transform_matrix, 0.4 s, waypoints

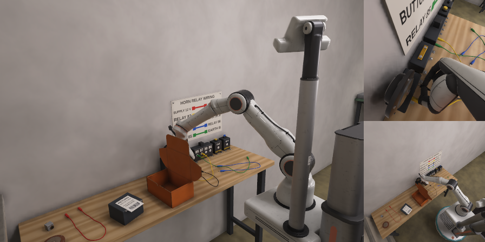R 745 216 39, 24 46 -85, 9 -89 -45, 0, tips 24 53 154, 26 78 157, 9 64 89, -14 61 79, -31 59 72. Base. Camera -528 894 761, 83 -48 -28, -51 -86 -5
matrix: 0.966 0.089 0.244 0.745 -0.034 -0.887 0.460 0.216 0.257 -0.452 -0.854 0.039; gripper: 0.000; thumb: 0.024 0.053 0.154; index: 0.026 0.078 0.157; middle: 0.009 0.064 0.089; ring: -0.014 0.061 0.079; little: -0.031 0.059 0.072
base: 0.000 0.000 0.000

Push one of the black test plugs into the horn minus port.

matrix: 0.965 0.090 0.244 0.751 -0.033 -0.887 0.460 0.217 0.258 -0.452 -0.854 0.040; thumb: 0.030 0.082 0.135; index: 0.032 0.052 0.138
